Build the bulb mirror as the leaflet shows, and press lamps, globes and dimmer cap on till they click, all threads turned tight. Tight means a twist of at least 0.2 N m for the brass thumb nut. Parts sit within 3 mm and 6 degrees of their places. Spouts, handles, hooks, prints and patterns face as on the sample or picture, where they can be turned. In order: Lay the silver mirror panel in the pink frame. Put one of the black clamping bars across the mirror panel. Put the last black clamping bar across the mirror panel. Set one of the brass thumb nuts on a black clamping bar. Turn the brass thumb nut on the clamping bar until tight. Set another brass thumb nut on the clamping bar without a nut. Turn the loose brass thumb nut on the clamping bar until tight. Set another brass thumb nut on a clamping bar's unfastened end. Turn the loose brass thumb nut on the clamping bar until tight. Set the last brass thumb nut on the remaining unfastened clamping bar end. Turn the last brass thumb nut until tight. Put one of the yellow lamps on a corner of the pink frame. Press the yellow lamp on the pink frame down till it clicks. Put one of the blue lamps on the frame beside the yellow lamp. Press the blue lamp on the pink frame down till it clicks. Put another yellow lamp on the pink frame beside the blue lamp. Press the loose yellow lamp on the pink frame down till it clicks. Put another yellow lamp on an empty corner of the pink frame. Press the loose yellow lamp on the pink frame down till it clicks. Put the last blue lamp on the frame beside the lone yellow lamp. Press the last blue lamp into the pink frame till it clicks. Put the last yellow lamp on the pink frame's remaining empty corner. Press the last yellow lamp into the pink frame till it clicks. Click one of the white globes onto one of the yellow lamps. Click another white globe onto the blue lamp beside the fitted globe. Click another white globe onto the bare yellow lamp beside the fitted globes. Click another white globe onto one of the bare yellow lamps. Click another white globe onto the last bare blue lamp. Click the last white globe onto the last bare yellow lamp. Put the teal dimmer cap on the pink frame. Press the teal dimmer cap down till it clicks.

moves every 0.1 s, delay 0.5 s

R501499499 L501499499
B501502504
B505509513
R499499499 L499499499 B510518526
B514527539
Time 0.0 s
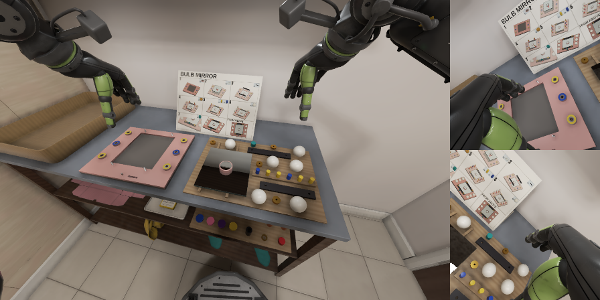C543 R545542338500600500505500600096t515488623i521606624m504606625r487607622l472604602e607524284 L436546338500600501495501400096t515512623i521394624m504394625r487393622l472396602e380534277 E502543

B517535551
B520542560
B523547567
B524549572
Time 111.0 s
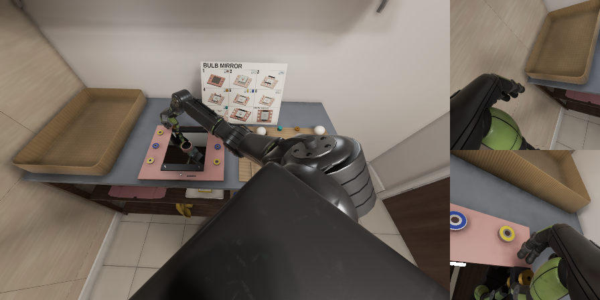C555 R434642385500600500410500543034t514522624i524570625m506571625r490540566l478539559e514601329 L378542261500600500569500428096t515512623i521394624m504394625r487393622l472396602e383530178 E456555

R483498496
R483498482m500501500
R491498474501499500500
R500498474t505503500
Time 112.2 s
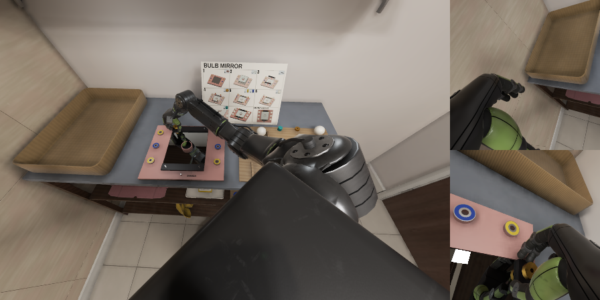C555 R438642385500600501408500539034t516523624i524570625m507574626r490540566l478539559e518602329 L378542261500600500569501428096t515512623i521394624m504394625r487393622l472396602e383530178 E456555

hold
hold
hold
hold
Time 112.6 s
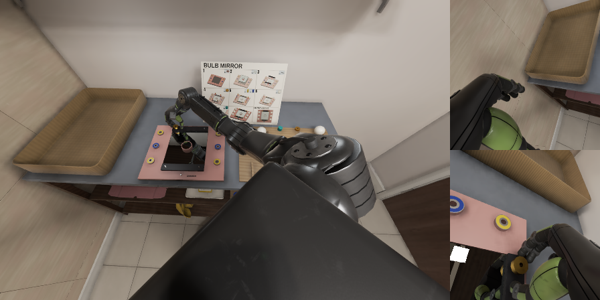C555 R438642389500600500407500538036t515522624i524573625m507572625r490540566l478539559e516599331 L378542261500600500569500428096t515512623i521394624m504394625r487393622l472396602e383530177 E456555

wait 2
R502500511t500502500i500499500m500499500
R502500519t500507499i500496499m500497499r500500499l501500499
R494499507t500503500i500498500m500499500r500500501l501500500
R486499488t500499500i499500500
R490498475i500501501r500500501l500500501
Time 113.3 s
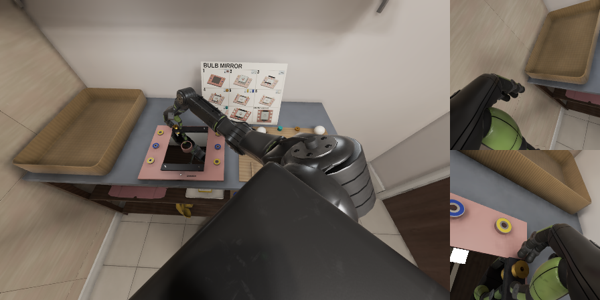C555 R437642389500600500407500538036t515521624i524572625m507572625r490540566l478539559e515599331 L378542261500600500569500428096t515512623i521394624m504394625r487393622l472396602e383530178 E456555

R498498470i500501500
R509498480t508505500
R519499496t503503500
R520500513t500501500
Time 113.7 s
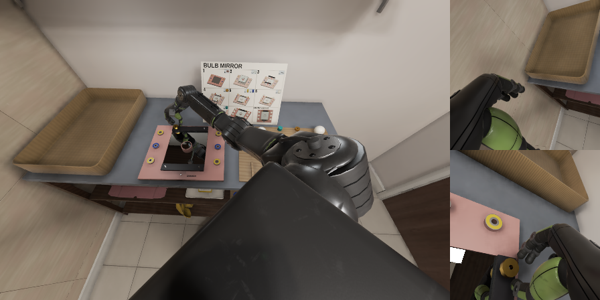C555 R436642394500600500407500538029t515526624i524569625m507570625r490540565l479539559e512595333 L378542261500600500569500428096t515512623i521394624m504394625r487393622l472396602e383530177 E456555

R515500525
R504500527m499494499
R493500519
R483499501m500499500
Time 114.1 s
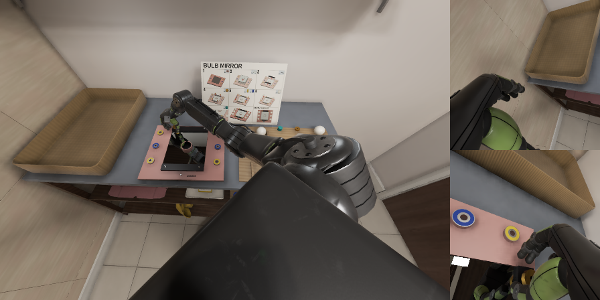C555 R435642385500600501407500538034t515522624i524571625m507571625r490540566l479539560e516601329 L378542261500600500569500428096t515512623i521394624m504394625r487393622l472396602e383530178 E456555

R481498485
R489498475m500501500
R499498471
R510498481t507507500
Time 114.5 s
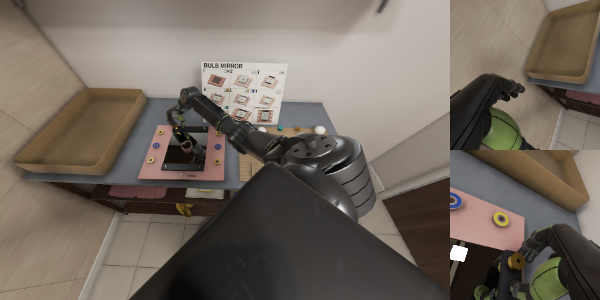C555 R440642393500600500407500538034t515523624i524573626m507571625r490540566l479539560e516598332 L378542261500600500569500428096t515512623i521394624m504394625r487393622l472396602e383530178 E456555

R520499497t502503500
R520500514t500501500
R515500525t499499500
R504500526m499494499
